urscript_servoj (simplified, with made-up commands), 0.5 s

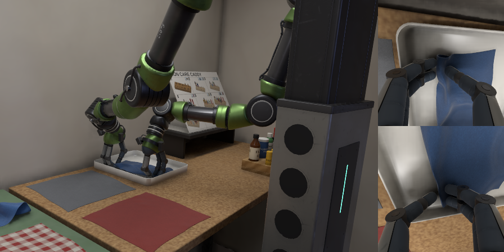R joints -27 8 83 31 -80 106, 460 14 822, 2 -13 -99, 15 -98 14, 13, tips 0 -15 143, 12 15 145, -12 15 145. L joints -8 30 48 47 -66 90, 650 58 822, 8 -8 -99, 15 -98 10, 13, tips 0 15 143, 12 -15 145, -12 -15 145. Torso joints 715. Base. Camera -419 752 1226, 69 -70 -19, -71 -71 6
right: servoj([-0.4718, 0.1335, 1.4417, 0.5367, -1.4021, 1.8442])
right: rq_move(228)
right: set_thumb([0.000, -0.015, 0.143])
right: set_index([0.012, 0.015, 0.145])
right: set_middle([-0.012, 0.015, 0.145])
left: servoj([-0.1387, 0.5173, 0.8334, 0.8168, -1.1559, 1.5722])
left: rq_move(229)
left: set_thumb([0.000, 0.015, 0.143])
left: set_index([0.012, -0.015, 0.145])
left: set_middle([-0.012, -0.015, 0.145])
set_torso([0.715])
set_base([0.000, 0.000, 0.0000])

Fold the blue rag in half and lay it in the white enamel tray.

right: servoj([-0.4632, 0.1317, 1.4426, 0.5365, -1.4060, 1.8364])
right: rq_move(255)
right: set_thumb([0.000, -0.005, 0.140])
right: set_index([0.012, 0.006, 0.143])
right: set_middle([-0.012, 0.006, 0.143])
left: servoj([-0.1476, 0.5284, 0.8082, 0.8224, -1.1391, 1.5661])
left: rq_move(255)
left: set_thumb([0.000, 0.001, 0.138])
left: set_index([0.012, -0.002, 0.141])
left: set_middle([-0.012, -0.004, 0.141])
set_base([0.000, 0.000, 0.0002])
